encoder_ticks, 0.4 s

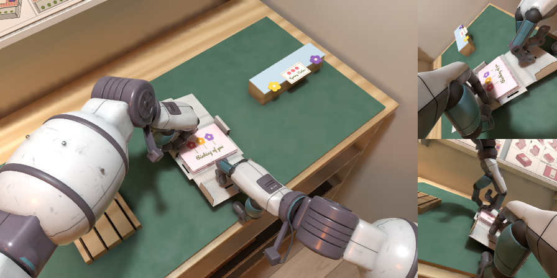R joints 4 14 -28 122 -23 -53 49, 549 -36 829, 41 19 -89, 91 -14 39, 25, tips 24 26 133, 25 90 135, 9 54 93. L joints 83 30 -89 85 82 -52 -40, 715 0 857, 15 17 -97, -2 99 17, 0, tips 24 -44 133, 27 -68 136, 9 -55 79. Torso joints 537. Base. Camera 301 190 1579, 44 -31 -84, -61 -79 -2
2097,2205,1730,3437,1782,1447,2607,25,24,26,133,25,90,135,9,54,93,2989,2386,1031,3011,2984,1461,1594,0,24,-44,133,27,-68,136,9,-55,79,537,0,0,2048

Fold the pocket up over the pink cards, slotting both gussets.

2134,2199,1737,3402,1804,1450,2599,26,24,26,133,24,91,135,9,55,93,2988,2386,1032,3011,2985,1461,1593,0,25,-55,127,29,-56,129,9,-56,79,537,0,0,2048
